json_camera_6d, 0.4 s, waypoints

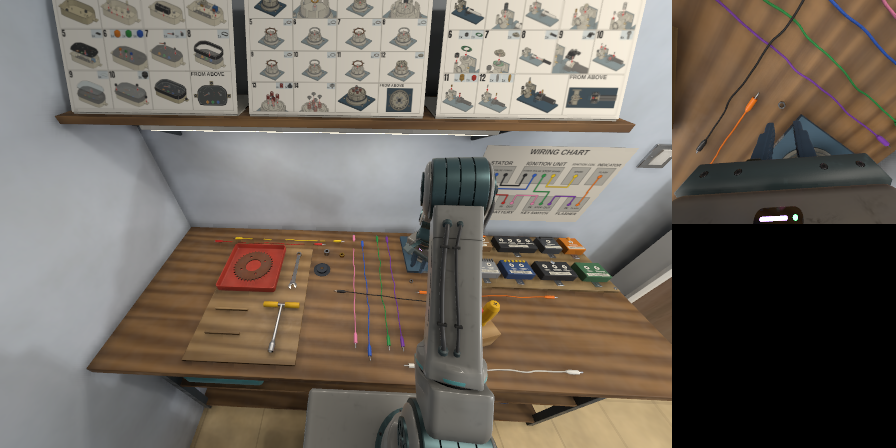R 293 153 865, 0 75 66, -64 -50 58, 26. Base. Head 2 41. Camera 761, 0 -75 -66
{"arm": {"position": [0.293, 0.153, 0.865], "rotation": [-0.771, 0.420, -0.479, -0.637, -0.503, 0.584], "gripper": 0.026}, "base": [0.000, 0.000, 0.000], "head": [0.040, 0.719]}

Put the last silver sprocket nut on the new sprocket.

{"arm": {"position": [0.283, 0.205, 0.893], "rotation": [-0.560, 0.547, -0.622, -0.829, -0.365, 0.425], "gripper": 0.026}, "base": [0.000, 0.000, 0.000], "head": [0.040, 0.719]}
